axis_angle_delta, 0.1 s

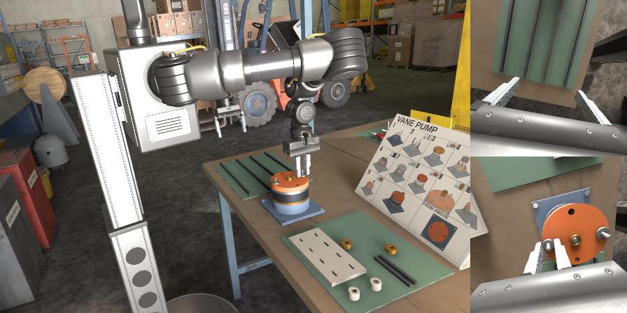R 446 -220 116, 0 0 -100, -99 10 0, 23. L 428 264 148, -2 -25 -97, -100 9 0, 110. Base. Camera -148 -1005 575, 39 85 -37, 89 -45 -11

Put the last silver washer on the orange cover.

right position: 0.0 0.0 0.0; rotation: 0.00 -0.98 -0.22 0.1; gripper: 3.6
left position: 0.0 0.0 0.0
base: 0.0 0.0 0.0
